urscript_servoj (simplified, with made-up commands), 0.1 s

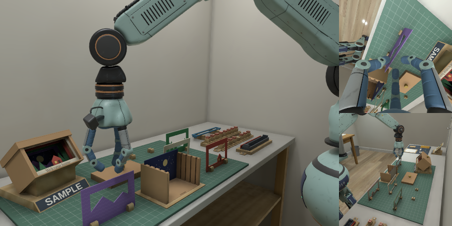R joints -48 42 81 -7 52 52, 379 439 133, 0 -1 -100, 100 0 0, 29, tips 0 -23 146, 20 12 146, -19 11 146. Torso joints 286. Base. Camera -72 778 349, 63 -75 -17, -76 -65 2
servoj([-0.8407, 0.7405, 1.4122, -0.1192, 0.9153, 0.9068])
rq_move(202)
set_thumb([0.000, -0.023, 0.146])
set_index([0.020, 0.012, 0.146])
set_middle([-0.019, 0.011, 0.146])
set_torso([0.286])
set_base([0.000, 0.000, 0.0000])

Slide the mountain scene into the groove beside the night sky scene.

servoj([-0.8482, 0.7625, 1.3927, -0.1170, 0.9081, 0.9130])
rq_move(203)
set_index([0.019, 0.012, 0.146])
set_middle([-0.020, 0.012, 0.146])
